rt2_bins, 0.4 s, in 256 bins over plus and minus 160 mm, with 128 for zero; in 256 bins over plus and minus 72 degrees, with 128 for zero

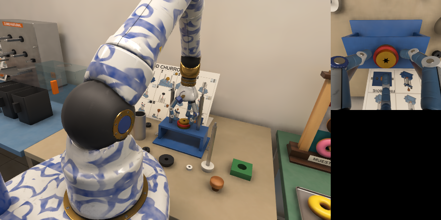R 556 -2 119, -1 0 -100, 51 86 -1, 65, tips 0 -41 146, 36 20 146, -35 21 146. Base. Camera -162 -204 511, 83 34 -44, 40 -91 5

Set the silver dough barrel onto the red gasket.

0 128 128 132 128 128 128 156 128 132 128 125 126 128 131 126 128 128 128 128
